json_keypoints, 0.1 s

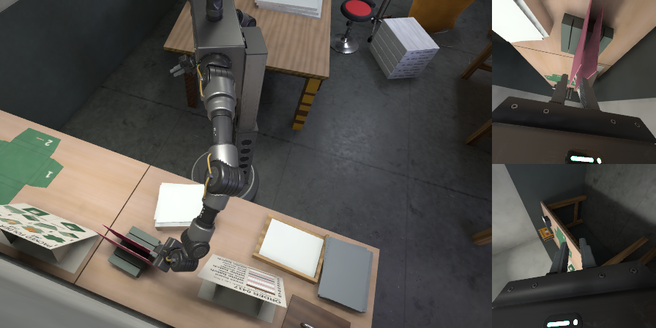R 258 -299 207, 87 0 -50, -50 0 -87, 22. L 363 724 248, 56 -44 -70, 58 81 -4, 24. Base. Camera 161 1052 1386, -16 -50 -85, -98 17 8
{"right": {"points": [154.2, -299.3, 267.5, 268.5, -299.2, 225.4, 247.5, -299.1, 189.2]}, "left": {"points": [296.1, 776.9, 331.9, 376.3, 742.2, 246.7, 350.5, 706.6, 248.4]}, "base": [0.0, 0.0, 0.000]}

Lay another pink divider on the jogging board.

{"right": {"points": [154.2, -299.6, 267.3, 268.5, -299.4, 225.3, 247.5, -299.3, 189.1]}, "left": {"points": [292.7, 786.3, 314.9, 373.0, 752.1, 229.6, 347.3, 716.4, 231.1]}}
